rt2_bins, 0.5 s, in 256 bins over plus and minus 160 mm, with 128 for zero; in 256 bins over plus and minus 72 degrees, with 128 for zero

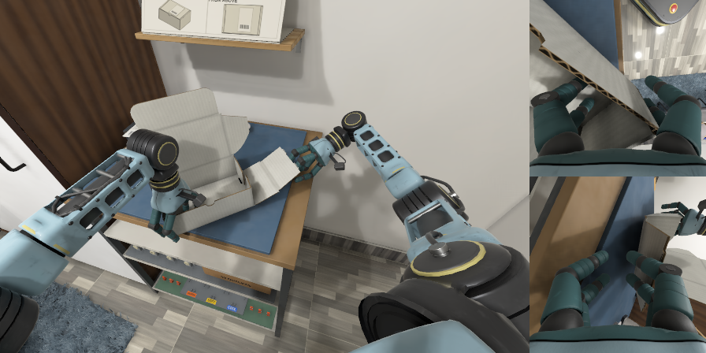R 498 -394 51, 18 83 -53, 3 53 85, 22, tips 19 -20 131, 19 19 131, -19 20 131, -19 -20 131. L 517 -50 35, -2 3 -100, -57 82 4, 71, tips 18 43 129, 19 -44 129, -19 -43 129, -19 43 129. Base. Head -33 43. Camera 123 -48 506, 61 -40 -69, -54 -84 0

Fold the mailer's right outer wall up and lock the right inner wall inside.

0 128 128 128 128 128 128 199 128 128 128 128 129 128 128 128 128 128 128 128 128 128 121 128 128 128 97 128 128 128 128 129 129 128 128 128 128 128 128 128 128 128 128 128
